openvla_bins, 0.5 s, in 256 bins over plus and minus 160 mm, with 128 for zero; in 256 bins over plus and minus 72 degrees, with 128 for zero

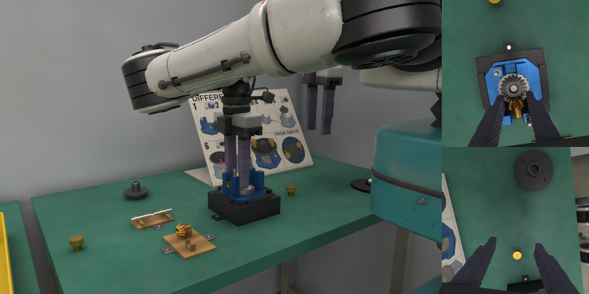R 268 -53 960, 1 97 23, 26 22 -94, 66. L 40 81 834, 3 97 23, 55 18 -82, 38. Base. Camera 351, -1 -97 -23

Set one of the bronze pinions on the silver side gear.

128 128 128 128 128 128 132 129 104 123 128 128 128 75 128 128 128
